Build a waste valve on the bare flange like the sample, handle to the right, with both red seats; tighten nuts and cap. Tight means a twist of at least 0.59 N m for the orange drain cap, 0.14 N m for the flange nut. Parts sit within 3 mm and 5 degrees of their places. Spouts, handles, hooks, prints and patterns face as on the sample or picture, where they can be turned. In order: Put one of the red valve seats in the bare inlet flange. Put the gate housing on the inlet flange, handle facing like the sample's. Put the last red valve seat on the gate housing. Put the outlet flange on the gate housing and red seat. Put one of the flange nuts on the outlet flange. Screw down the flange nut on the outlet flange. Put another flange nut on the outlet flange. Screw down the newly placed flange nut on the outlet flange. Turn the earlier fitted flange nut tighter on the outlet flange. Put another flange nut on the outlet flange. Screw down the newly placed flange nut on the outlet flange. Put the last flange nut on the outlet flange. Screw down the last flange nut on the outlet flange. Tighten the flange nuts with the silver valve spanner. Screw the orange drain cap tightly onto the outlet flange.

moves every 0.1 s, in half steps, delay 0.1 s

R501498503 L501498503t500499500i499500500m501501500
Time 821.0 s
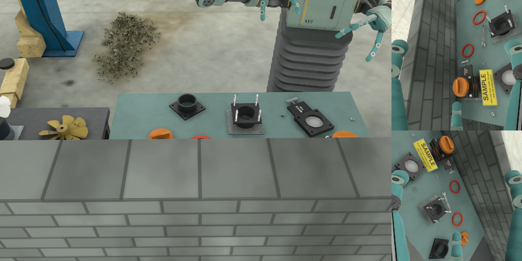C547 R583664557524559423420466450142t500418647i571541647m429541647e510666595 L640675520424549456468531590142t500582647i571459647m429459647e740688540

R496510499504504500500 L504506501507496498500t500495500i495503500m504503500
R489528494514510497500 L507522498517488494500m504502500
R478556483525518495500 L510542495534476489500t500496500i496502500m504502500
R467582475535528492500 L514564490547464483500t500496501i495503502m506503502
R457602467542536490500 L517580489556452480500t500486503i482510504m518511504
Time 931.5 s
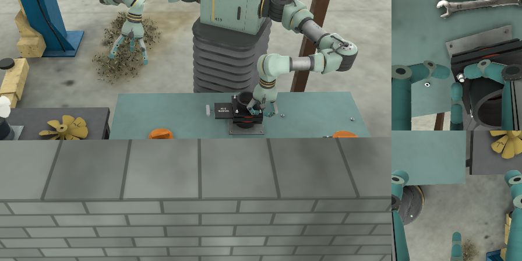C547 R430725571479594473412494548142t500418647i571541647m429541647e402689641 L567753510500600500404500473023t500520633i516490632m484490632e636694527

L522496446
L547498466
L549500499m505500499
L519502535m508501498
L484500556m503500499
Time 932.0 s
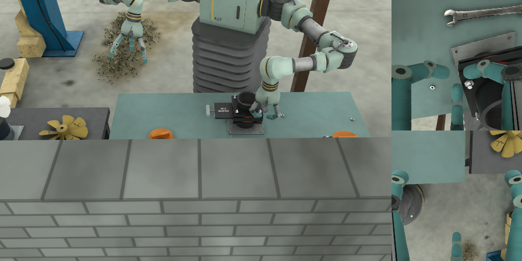C547 R429725572479594473412494548142t500418647i571541647m429541647e402689642 L571753506500600500404500474024t500519633i516490632m482490633e637693527

L468496539m501500500
L471496521
L476494519
Lt500505503
R494498511500500500500 Lt500506503m499503500
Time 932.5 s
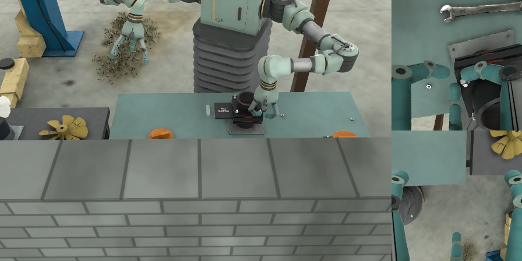C547 R430725570478594473412493548142t500418647i571541647m429541647e402689642 L569753508500600500404500472021t500515631i516490632m484487633e636693526

Lt500507503
R497500503 Lt500508503
L487494519
Lt500501500m496508499
L486498503t500497499m499502499
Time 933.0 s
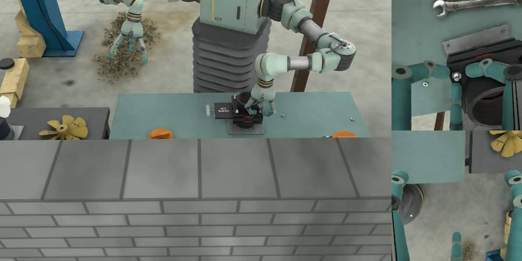C547 R429725572478594474413493548142t500418647i571541647m429541647e402689642 L566752511500600500404500474025t500523634i516490632m483490633e635694526

L470498506502502501500
L481496489
L509496463i500501500m500501500
L535496468m500504500
L548496497m501503500
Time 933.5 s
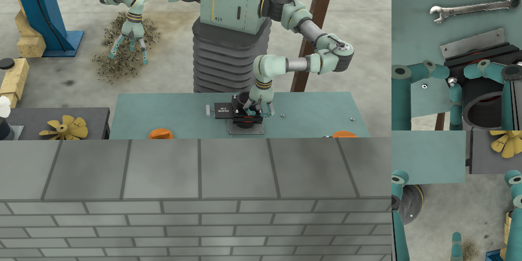C547 R430725571478594474412493548142t500418647i571541647m429541647e402689641 L565752507500600501403500475026t500520633i517490633m480489633e632693525

L528496534m506501499
L493500559
L462498546m501500499
L449498511t500498499m500499500
L470498478503502499500
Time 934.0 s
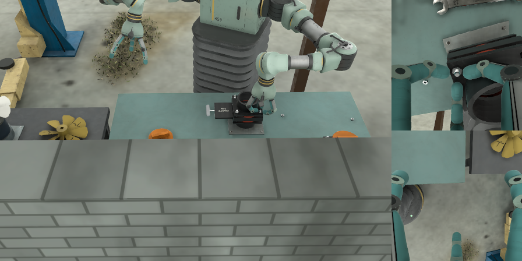C547 R430725571478594474412493548142t500418647i571541647m429541647e402689641 L566752512499600500404499473021t500517632i517490633m484491632e636693526

L502496454t500504501
L531496462t500503501i500503500
L548496492t500501501m501504499
L529498530
L496500558m504500499
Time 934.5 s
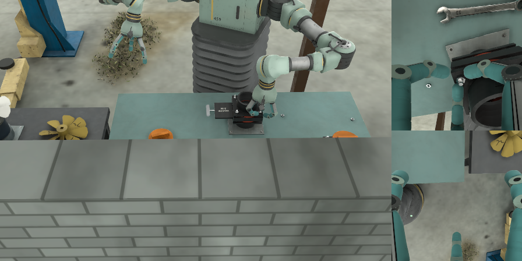C547 R428725572479594474413494548142t500418647i571541647m429541647e402689641 L568752508500600501403500474024t500520633i517490633m481491633e635693526

L462500546m501500500
L449498511t500498499
L470498478
L502496454t500504501
L532496461m500502499
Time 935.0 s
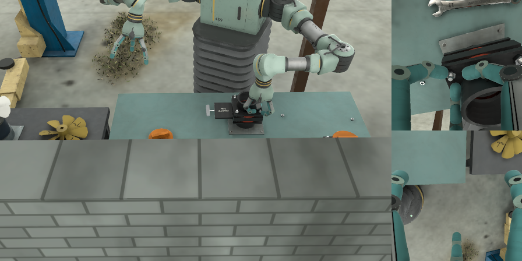C547 R430725571478594474412493548142t500418647i571541647m429541647e402689641 L564752510500600502404500473025t500518632i517489633m482487634e633694525

L548496492m502503498
L529498530
L494500557
L462498546m501500500
L449498511t500498500
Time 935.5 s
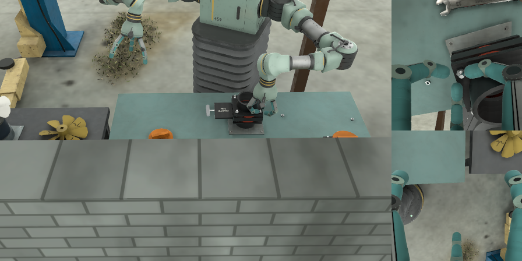C547 R429725571478594474413493548142t500418647i571541647m429541647e402689641 L567752512500600501403500474023t500520633i517490633m483491632e637693527

L470498478
L502496454t500504502
L532496461
L548496492t500501500m501503499
L529498530
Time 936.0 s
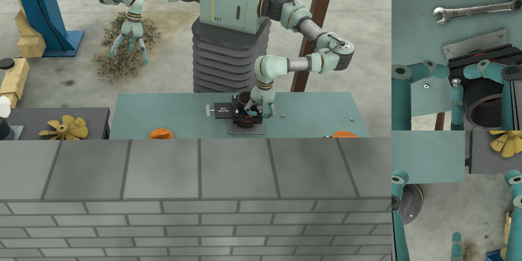C547 R429725572479594473413494548142t500418647i571541647m429541647e402689641 L566752507500600501403500474026t500520633i517490633m479491634e633693525

L494500557m503500499
L462500544
L449498511
L470498478
L502496454
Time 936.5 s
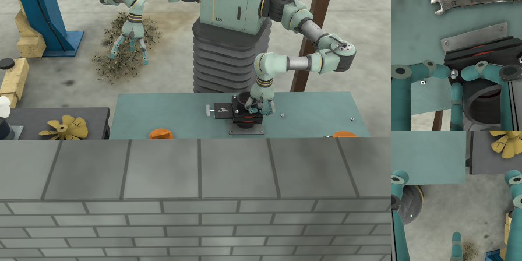C547 R430725571478594474412493548142t500418647i571541647m429541647e402689641 L565753511500600502404500472022t500517631i517488633m483490633e634693525

L532494461
L548496490m501503499
L529498530
L496502558m504501499
L472500547m501500500
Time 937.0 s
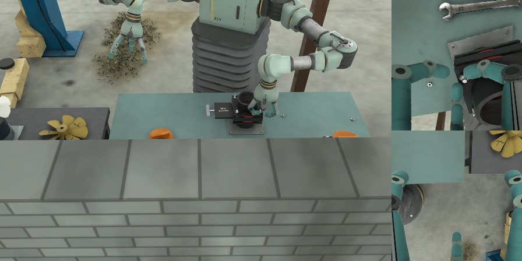C547 R429725572479594474413493548142t500418647i571541647m429541647e402689641 L569752509500600501403500474024t500521633i517490633m483490633e637693527

L472498517
L480498503
L486496503
hold
Lt500504502
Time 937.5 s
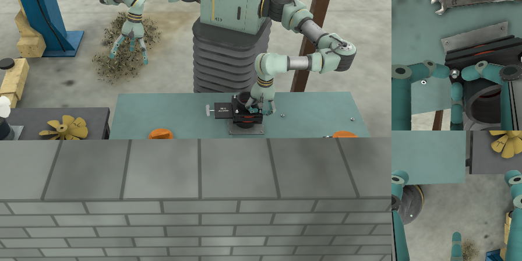C547 R430725571478594474412493548142t500418647i571541647m429541647e402689641 L566752512500600501404500472021t500516631i517490633m483491633e635693526

Lt500505503
L492496505t500506503
L492488505
L492464505t500507502
L481442506498496499500
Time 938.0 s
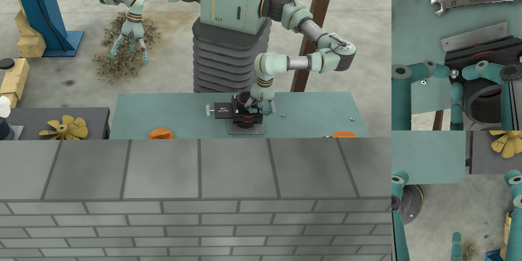C547 R430725571478594474413493548142t500418647i571541647m429541647e402689641 L566752512500600501404500473022t500518632i517490633m483491633e634693526

L448426502498474499500e443478475
L412434501498450499500
L377458497498428499500m499503499
L368492500498424499500t500498500m494510500
L403528498499440497500t500497499m498503500
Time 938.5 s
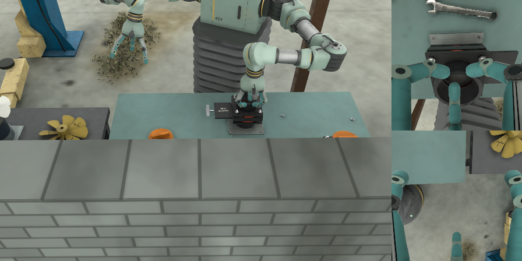C547 R430724572478594474413493548142t500418647i571541647m429541647e402689641 L551741511500600500415500447026t500523634i517490633m485488633e623690520

L449544498500466500500t500497499
L485534499499484502500t500498499
hold
hold
hold
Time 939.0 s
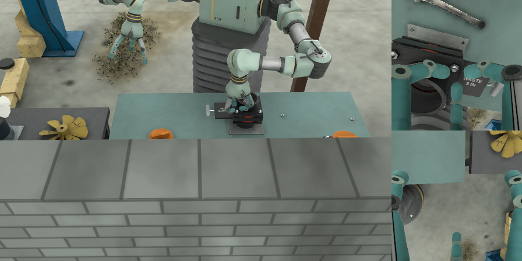C547 R429725571478594474413493548142t500418647i571541647m429541647e402689641 L542748510500600500429500430023t500520633i517490633m483490633e611696517

hold
hold
hold
L506508500
L511516498500498500500
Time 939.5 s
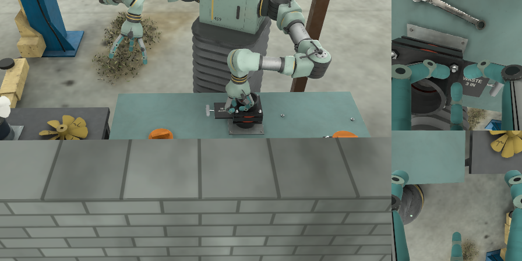C547 R429725571479594474412493548142t500418647i571541647m429541647e402689641 L541748510500600500429500430023t500520633i517490633m483490633e611696517

L511524498
L507524498
L504518501
hold
hold
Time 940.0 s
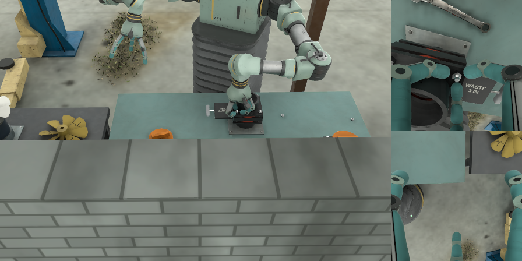C547 R429725571478594474412493548142t500418647i571541647m429541647e402689641 L543752510500600500430500429023t500520633i517490633m483490633e612698518

hold
L499498515
L492496522499498502500
L471496504
L454496474
L472498455
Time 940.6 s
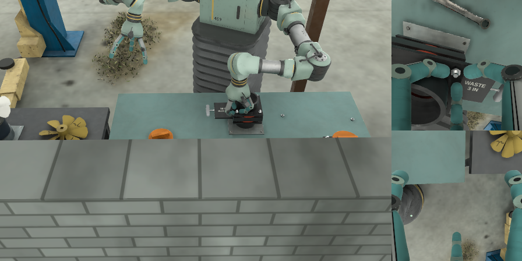C547 R429725571478594474412493548142t500418647i571541647m429541647e402689641 L541753511500600500430500429024t500520633i518491633m483490633e611699518

L501498456i496505498
L537500486i494507497
L558498522i498502499
L538496548e536512507
L503498550
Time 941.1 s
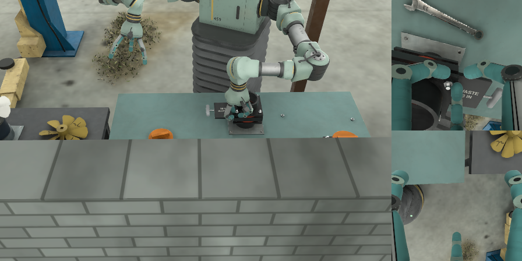C547 R429725571479594474412494548142t500418647i571541647m429541647e402689641 L542753506500600500430499428023t500520633i516491632m482493633e612698518

L463498518m502495500
L444496479
L465496457i498499500m500500499
L500498455
L537500486i494507497
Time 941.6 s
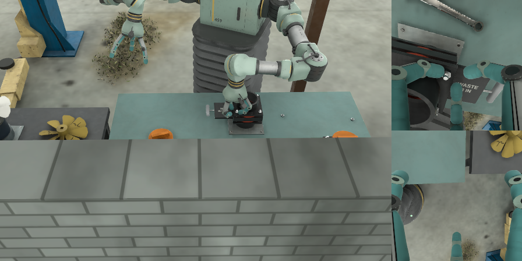C547 R430725572478594474412493548142t500418647i571541647m429541647e402690641 L538752508500600500431500428028t500519633i521484635m483490633e608699517

L560498522i498502499m500500501
L538498546
L503500550i501500500m501497501
L465500519
L443498481
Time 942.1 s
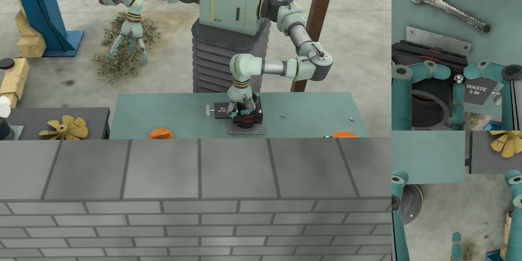C547 R429725572478594474413493548142t500418647i571541647m429541647e402690641 L543753511500600500430499428022t500520633i516490633m483492633e613699518

L465498457
L500498455i497504499
L538500484i494507497
L559498520i497503499
L541496534i499501500
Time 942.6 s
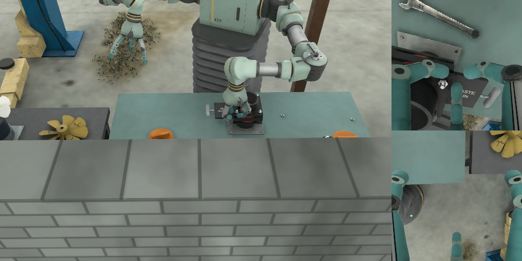C547 R429725571479594474412493548142t500418647i571541647m429541647e402690641 L539753505500600500430500428024t500520633i517490633m483490633e609698517

L513498528
L494498515m503498499
hold
hold
hold
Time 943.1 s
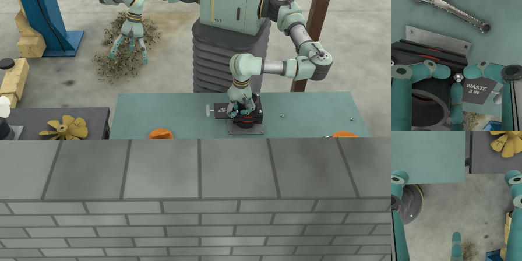C547 R429725572478594474413493548142t500418647i571541647m429541647e402690641 L543753510500600500430499428023t500520633i517491633m483490632e613699518

hold
hold
hold
L502472501
L506446500
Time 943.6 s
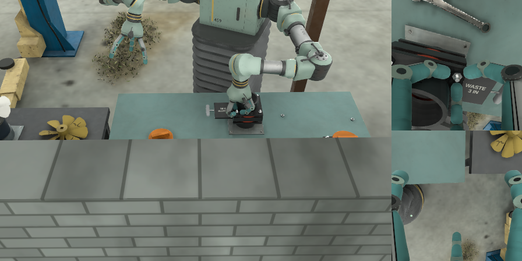C547 R429725572478594474412493548142t500418647i571541647m429541647e402690641 L543753510500600500430500428023t500520633i517491633m483490632e613699518

L530422505493508502500e526462503
L564418511486516503500e569458515
L607438516479526505500
L641466518478534502500
L655496519479538499500
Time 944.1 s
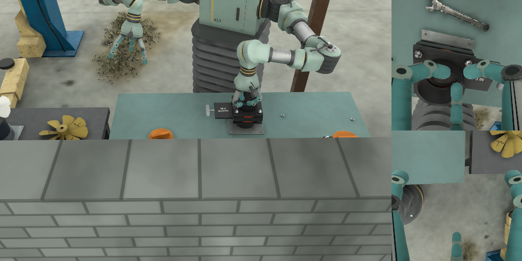C547 R429725571479594474412494548142t500418647i571541647m429541647e402690641 L551740511498600493425494434023t500520633i516491633m483490632e622691520

R504496501 L660516517483540494500
L657532509487538489500
L653542501492538486500
L650546498495536485500
L651548501497536484500
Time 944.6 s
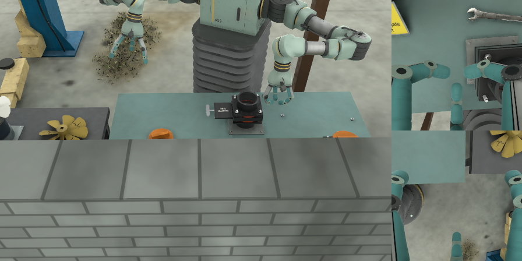C547 R429725572478594474412493548142t500418647i571541647m429541647e402690641 L584743513498598482409491459023t500520633i516491633m483490632e653690539

L652548510498536482500
L653546518500536483500
L651546530503536482500
L648546538504536482500
L646548537506538485500
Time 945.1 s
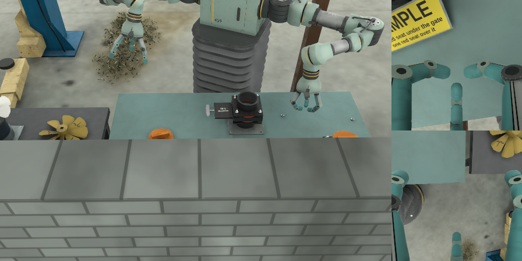C547 R429725572478594474412493548142t500418647i571541647m429541647e402690641 L616753515505598481401502484023t500520633i516491633m483490632e673690564

L648548533509538486500
L650548528514538490500
L652546522517538495500
L649546519521538501500e514486554
L641542516522536508500e507496528
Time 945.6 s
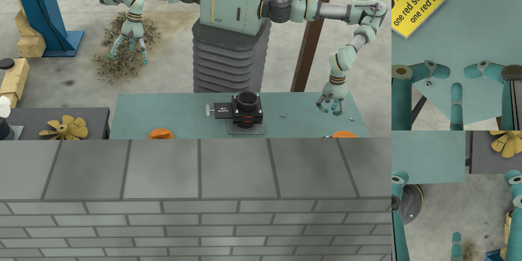C547 R429725572478594474413493548142t500418647i571541647m429541647e402690641 L648764522508599487401510512023t500520633i516491633m483490632e681685585

L617534512519530511500
L590526510515522510500
L553514507509514505500
hold
hold
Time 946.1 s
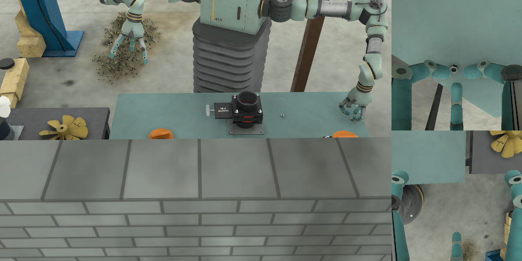C547 R430725571478594474412493548142t500418647i571541647m429541647e402689641 L671772525500600499405501532023t500520633i516491633m483490632e682684589

hold
L499496502500500500500
hold
hold
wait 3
L497496503
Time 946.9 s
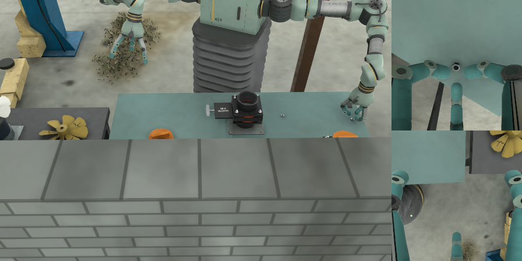C547 R429725571478594474413493548142t500418647i571541647m429541647e402689641 L672772525500600500406500533023t500520633i516491633m483490632e682684589

hold
hold
hold
L501506503500514500500
L502516501500528500500
L503530499500532500500
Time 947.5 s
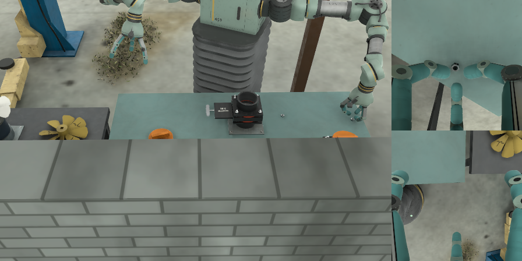C547 R429725571478594474413493548142t500418647i571541647m429541647e402689641 L671772525500600500406500535023t500520633i516491633m483490632e682684589

L503536499500526500500
L500528500500516500500
hold
hold
hold
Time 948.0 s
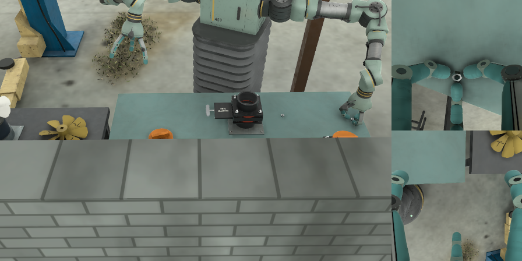C547 R429725571478594474413493548142t500418647i571541647m429541647e402689641 L672778525500600500413500550023t500520633i516491633m483490632e681685586

Lt500496500i496502500m503502500
L501498503t500495500m504502500
Li495503500m504502500
Lt500496500i495503500m504502500
Lt500496500i495503500m504503500
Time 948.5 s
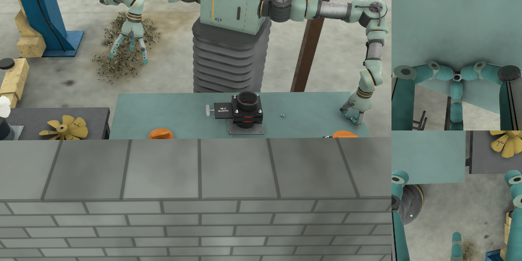C547 R429725571478594474413493548142t500418647i571541647m429541647e402689641 L672778525500600500413500550013t500515633i512493633m487492632e681685586

Lt500498500i495503500m504503500
Lt500500499i498501498m501501499
Lt500498497i496502496m504502496
Lt500497497
hold
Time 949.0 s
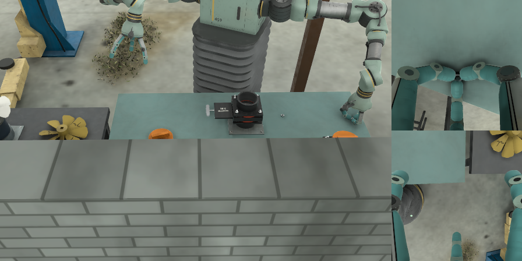C547 R429725571478594474413493548142t500418647i571541647m429541647e402689641 L672778525500600500413500550009t500513632i509494632m489494632e681685586

Li497502498m503501498
hold
hold
L491476501
L479452499500502500500
L448432491500508500500
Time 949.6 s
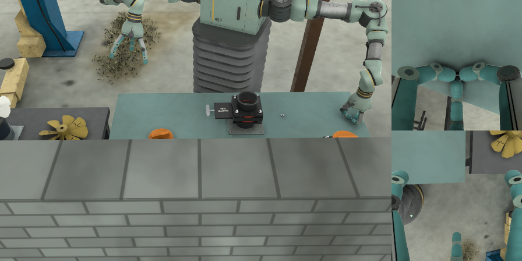C547 R429725571478594474413493548142t500418647i571541647m429541647e402689641 L672778525500600500413500550009t500513632i510494632m489494632e681685586

L416424484500512500500
L389420476500516500500
L377420474500518500500
L373420474500518500500
L373420474500518500500
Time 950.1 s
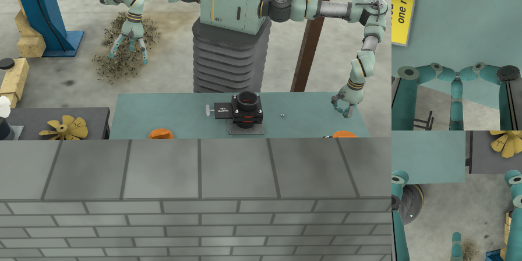C547 R429725571478594474413493548142t500418647i571541647m429541647e402689641 L655763520500600500418500557009t500513632i510494632m489494632e680683583

L373418474500518500500
L373418474499518502500
L373420474499518502500
L373420474500518500500
Re499500497 L373420474500518500500e432518390
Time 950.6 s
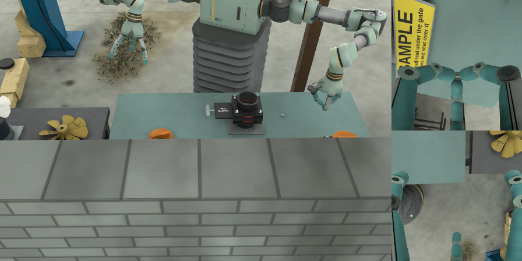C547 R429725571478594474413493548142t500418647i571541647m429541647e402689641 L628746514500600500426500568009t500513632i510494632m489494632e675687567

L372420476500518500500e423508386
Re499500497 L377420476500518500500e416494392
L384426478500516500500t500498499i497503497
L404438482500514500500
L428452486500510500500
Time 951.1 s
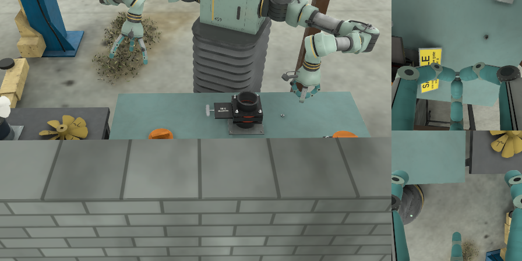C547 R429725571478594474413493548142t500418647i571541647m429541647e402689641 L602730508500600500436500577009t500513632i510495632m489494632e659688545

L460472494
hold
hold
L501498503499500502500
L499498502
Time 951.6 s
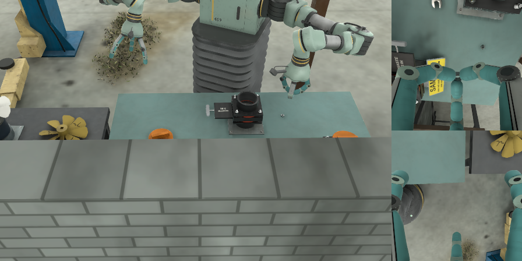C547 R429725572478594474412493548142t500418647i571541647m429541647e402689641 L592725506500600500439500579009t500513632i510495632m489494632e652686537

hold
hold
B500497501
B501490503
B502478507
